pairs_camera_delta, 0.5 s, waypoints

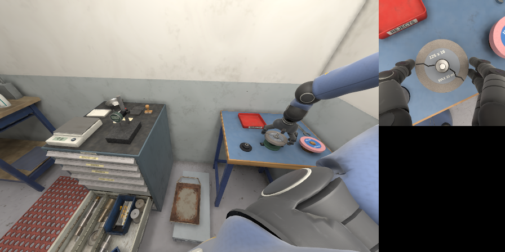R 545 64 789, 23 51 83, 83 34 -44, 123, tips 0 -74 178, 15 72 180, -15 73 179. Base. Head -32 38. Camera 629, 0 -78 -62

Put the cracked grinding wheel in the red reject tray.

position x=+1 y=+2 z=+3 rotation rx=+0.0 ry=+0.0 rz=-0.1 grip=+6 thumb thumb_x=+0 thumb_y=-1 thumb_z=-1 index index_x=+0 index_y=+3 index_z=-1 middle middle_x=+0 middle_y=+2 middle_z=-1 | base forward=+0 left=+0 turn_left=+0.0 | head pan=+0.1 tilt=+0.0
